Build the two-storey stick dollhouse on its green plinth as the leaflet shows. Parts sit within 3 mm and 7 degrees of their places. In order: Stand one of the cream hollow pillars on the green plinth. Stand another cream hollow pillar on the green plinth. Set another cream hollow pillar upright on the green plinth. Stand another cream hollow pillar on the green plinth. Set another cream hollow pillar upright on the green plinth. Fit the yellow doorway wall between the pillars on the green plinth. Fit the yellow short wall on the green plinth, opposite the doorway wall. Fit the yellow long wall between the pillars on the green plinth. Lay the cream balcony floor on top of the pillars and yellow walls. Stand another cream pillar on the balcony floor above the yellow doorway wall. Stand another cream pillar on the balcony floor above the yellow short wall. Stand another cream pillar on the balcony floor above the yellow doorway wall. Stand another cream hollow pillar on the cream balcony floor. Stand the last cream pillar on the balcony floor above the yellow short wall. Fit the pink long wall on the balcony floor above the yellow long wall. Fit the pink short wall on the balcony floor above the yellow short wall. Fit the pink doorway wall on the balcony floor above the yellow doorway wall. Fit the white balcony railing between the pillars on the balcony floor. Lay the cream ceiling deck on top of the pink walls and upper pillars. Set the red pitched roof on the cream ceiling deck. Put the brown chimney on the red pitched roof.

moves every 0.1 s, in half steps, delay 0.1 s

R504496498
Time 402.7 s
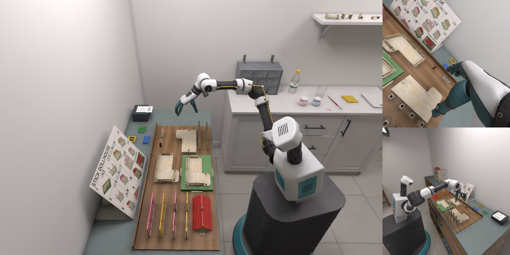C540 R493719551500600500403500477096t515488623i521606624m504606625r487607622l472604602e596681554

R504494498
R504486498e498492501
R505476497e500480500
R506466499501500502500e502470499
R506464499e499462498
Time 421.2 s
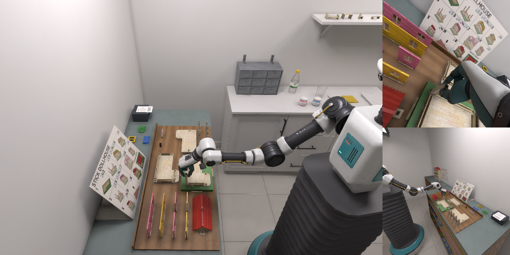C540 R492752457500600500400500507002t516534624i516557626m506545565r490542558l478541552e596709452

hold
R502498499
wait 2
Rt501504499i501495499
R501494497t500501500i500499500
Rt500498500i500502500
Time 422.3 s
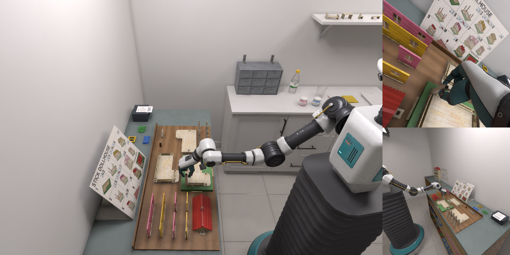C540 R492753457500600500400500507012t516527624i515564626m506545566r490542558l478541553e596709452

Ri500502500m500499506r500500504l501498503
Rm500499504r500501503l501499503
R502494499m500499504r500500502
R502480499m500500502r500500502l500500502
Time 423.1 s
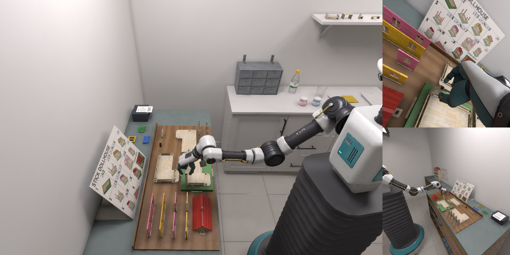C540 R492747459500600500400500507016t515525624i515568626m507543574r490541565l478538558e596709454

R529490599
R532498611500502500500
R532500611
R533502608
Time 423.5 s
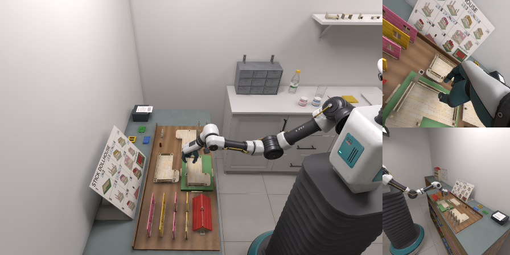C540 R497745478500600500400500508016t515525624i515568626m507543574r490540566l478539559e600711468

R533502608
R531502609
R531502609
R532502611500502500500
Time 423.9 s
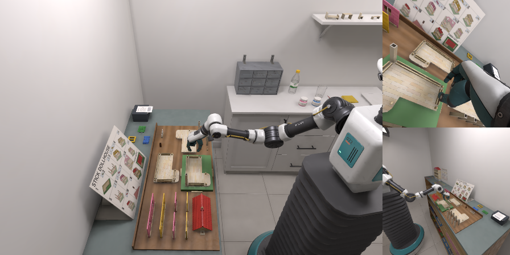C540 R504746501500600500400500508016t515525624i515568626m507543574r490540566l478539559e606710486

R532504606
R527504591
R523506573
R516508548
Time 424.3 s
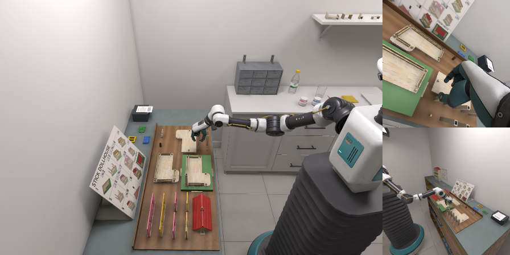C540 R510748523500600500400500508016t515525624i515568626m507543574r490540566l478539559e612705501

R509512524
R503506507501502502500
hold
R503498496
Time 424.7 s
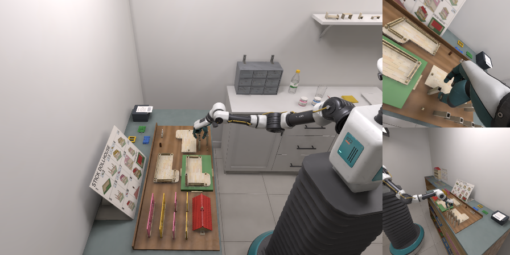C540 R512750530500600500400500509016t515525624i515568626m507543574r490540566l478539559e613703504

hold
hold
hold
R503516496501498497500t500505500i500494500
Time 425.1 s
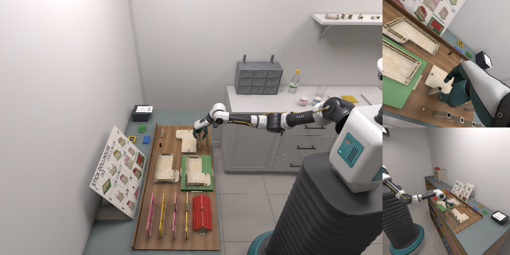C540 R512751530499600500400499509016t515525624i515568626m507543574r490540566l478539559e613703504

R502536495
R500540496t500505500i500494500
R502530499t500504500i501494500
R504514498t500504500i501494500
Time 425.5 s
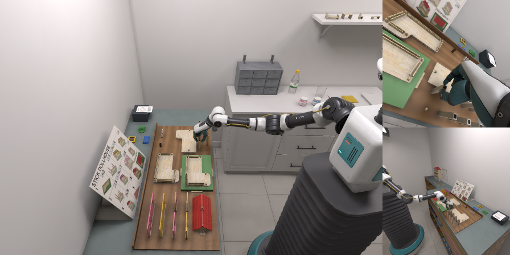C540 R512759530501600500400501508006t515531624i516561626m507543574r490540566l478539559e611704501

Rt500504500i501494500
Rt500504500i501494500
Rt500502499i500496498
Rt501507498i501492497m500500498r500500498l501500499
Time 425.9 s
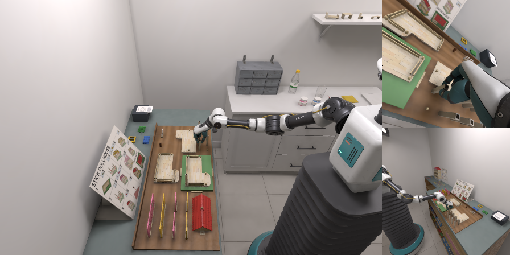C540 R512759530500600500400500508002t515533625i516557627m507543574r490540566l478539559e611704500

Rt501508497i501493497m500500497r500500497l501500497
R501494497t500509498i501493498m500500497r500500497
R501482497m500500497r500500497l501500497
R500468496i501492497m500500497r500500497
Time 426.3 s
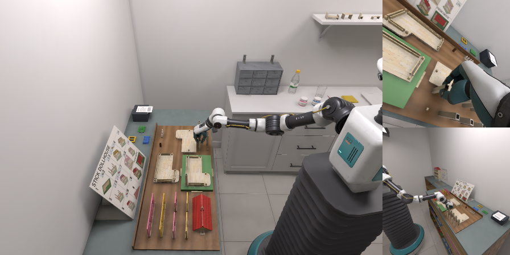C540 R512759530501600500400501509001t515534624i516556626m507543571r490540563l479539556e611704500

R492454488t501507498m500500497r500500497l500501498
R481448474500498500500
R463450453m500500497r500501498l500501498
R451460439500496500500
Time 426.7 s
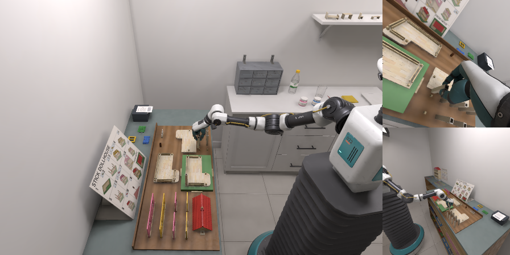C540 R509750527500600500400500508001t515533624i516556625m507544567r490540560l479540554e610703501

R445470431
R444478431i501493498m500501498r500501499l500501499
R451486439503500501500
R464492453
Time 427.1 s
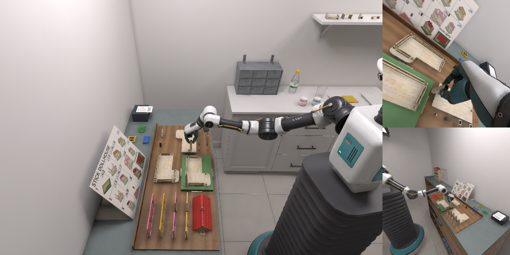C540 R497745513500600500400500506002t515533624i516556626m507544565r490541558l478541552e599701490

R482502471
R494506487
R500506496
hold
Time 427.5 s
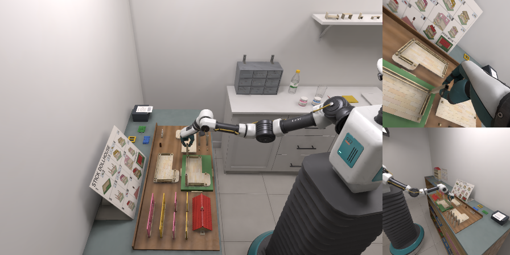C540 R493746508500600501400500506002t515534624i516556626m507545564r490542558l478542552e593700483

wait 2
R504496498
R504498500497502499500
R505502502
R504506500
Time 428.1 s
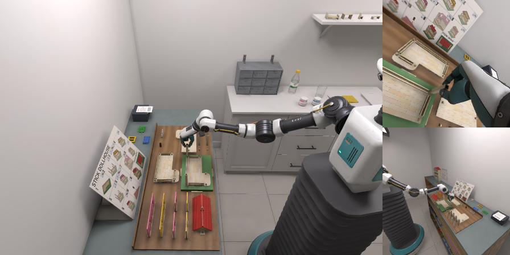C540 R493747508500600501400500507002t515534624i516556626m507545564r490542558l478542552e593699483

R504508498
R503508496
R504506498
R504506498
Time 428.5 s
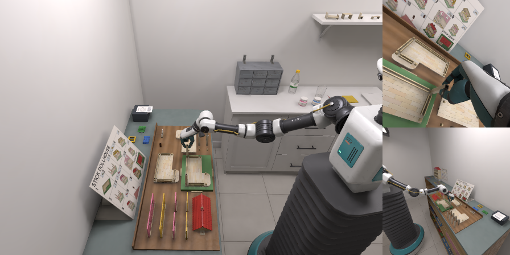C540 R493749508501600500400501507002t515534624i516556626m507545564r490542558l478542552e593699482

R504508498
R503508496
R504508498
R504506498
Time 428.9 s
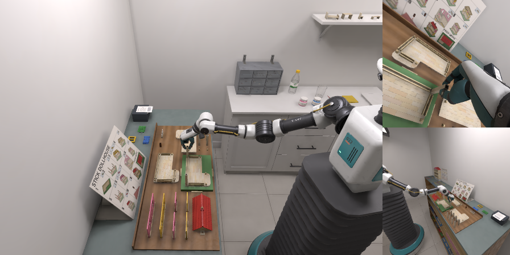C540 R493752508501600500400501507002t515534624i516556626m507545564r490542558l478542552e593699482

R502504499
hold
R504498498
hold
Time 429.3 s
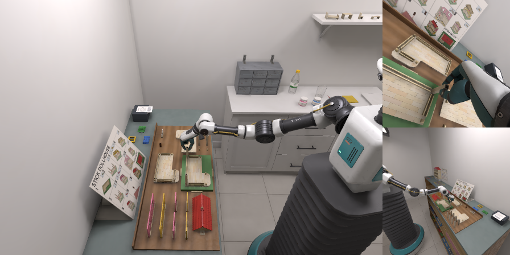C540 R493753508500600500400500507002t515534624i516556626m507545564r490542558l478542552e592699482

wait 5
Rt501505499i501495499
R504496498t500501500i500499500
R504494498t500498500i500502500
R504494498t500496500i499504500
R504494498t500492499i499510499m500500502r500500501l500499501
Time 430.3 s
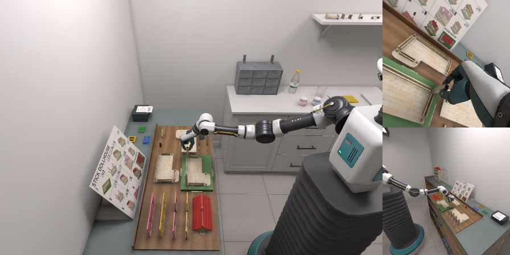C540 R493753508501600500400501507004t515532625i516558626m507545564r490542558l478542552e592699482

Rt500492500i499511499m500498504r500500503l500498504
Rt500496500i500507499m500498505r500500504l500500503
Rm500500502r500500504l500500503
Rm500500502l500500503
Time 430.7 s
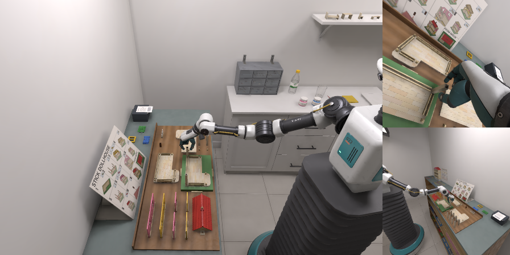C540 R493753508501600500400501507016t515525624i515568625m507543569r490541561l478541555e593699482

Rm500500502r500500502l500500502
Rr500500502l500500502
R504492498m500500502
Rm500500502r500499501
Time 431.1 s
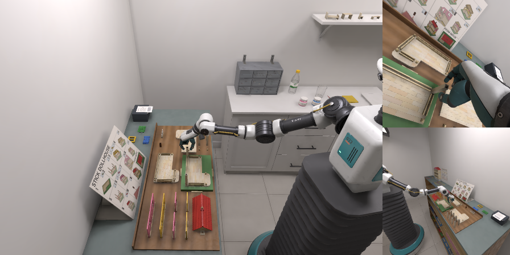C540 R493753508501600500400501507016t515525624i515569625m507543570r490541564l478540558e593699482

Rm499500502r500499501l501499501
R501496497m499500502r500499501
hold
Rm500501502
R504488498
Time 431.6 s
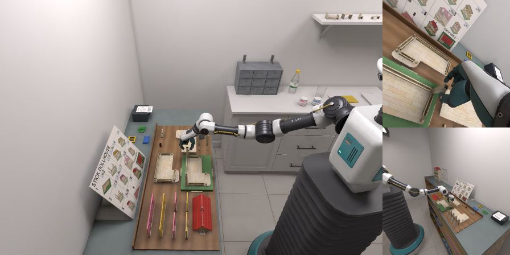C540 R493753508501600500400501507016t515525624i515569625m506543573r490540566l479539559e592699482

R505476497
R509460505
R518452514
R534454535
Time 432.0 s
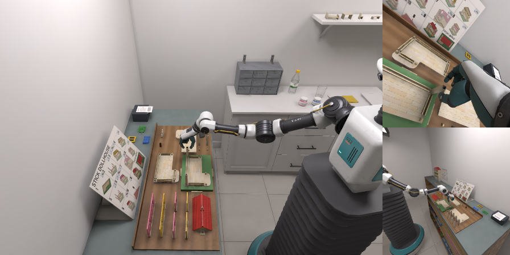C540 R493749509500600500400500507016t515525624i515569625m506544574r490540566l479539559e594700483

R558470561
R573484581
R579496584
R581504579
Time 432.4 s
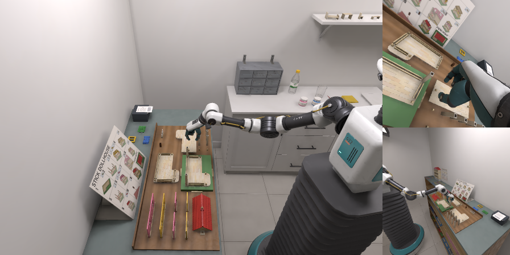C540 R503743520500600500400500507016t515525624i515569625m506544574r490540566l479539559e604702496

R581512573
R572518564
R561518555
R545518539500502500500
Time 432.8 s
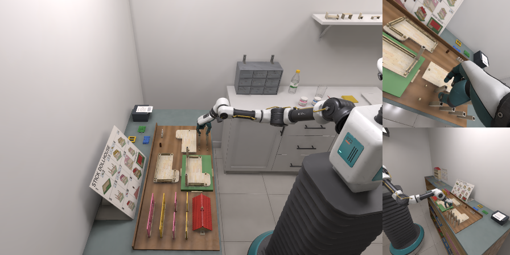C540 R520746536500600500400500507016t515525624i515569625m506544574r490540566l479539559e621699513

R525518521
R512514507
hold
hold
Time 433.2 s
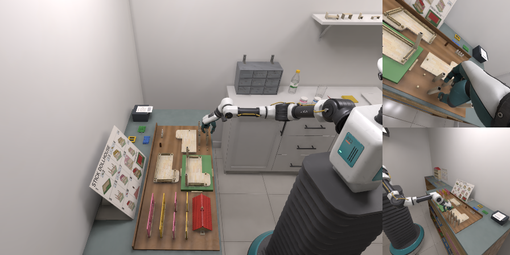C540 R526750542500600500400500508016t515525624i515569625m506544574r490540566l479539559e627696518

hold
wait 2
R501498497
hold
hold
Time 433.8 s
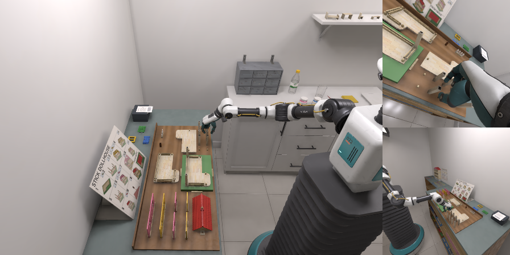C540 R526750542500600500400500508016t515525624i515569625m506544574r490540566l479539559e627696518

R501496497
hold
R501500497t500505500i499497500
R501520497
R498540496501500502500t500505500i500497500
R498542496t500504500i500496500
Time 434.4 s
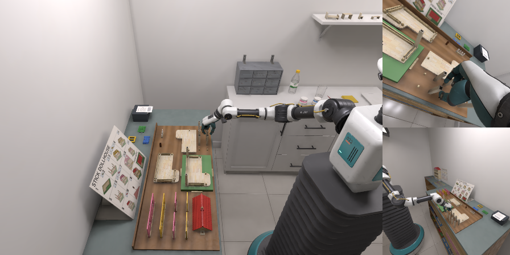C540 R526754542500600500400500508011t515529624i515567625m506544574r490540566l479539559e626697517

R498528496t500504500
R501512497t500504500i500496500
R503502496t500504500i500496500
Rt500504500i501496500
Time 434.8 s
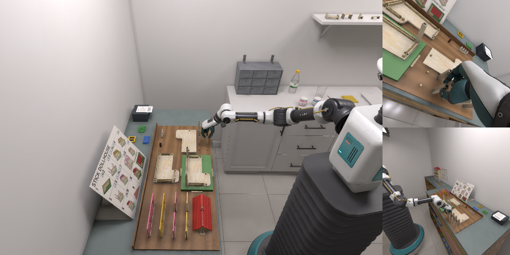C540 R525759542500600500400500508004t515534624i515563625m506544574r490540566l479539559e624701513

Rt500504500i501496500
Rt500501500i500499500
Rt500504498i500496498m500500499r500500499l500500499
R502494499t501507498i501493498m500500497r500500497l500500497
